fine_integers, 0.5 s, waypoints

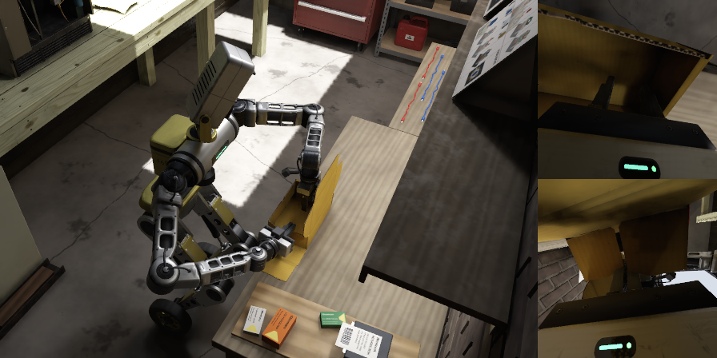R 416 -73 63, 17 97 -19, -98 18 -1, 3. L 419 83 34, 5 0 -100, 4 100 1, 44. Base. Camera 738 -1130 1347, -26 67 -70, 91 41 5
41649,-7273,6346,-12058,14337,9897,320,41898,8305,3384,550,30862,64,4441,0,0,0

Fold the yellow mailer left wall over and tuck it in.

41027,-8466,9035,-12255,14826,9647,0,41923,8301,632,548,30911,-48,4441,1,-1,3
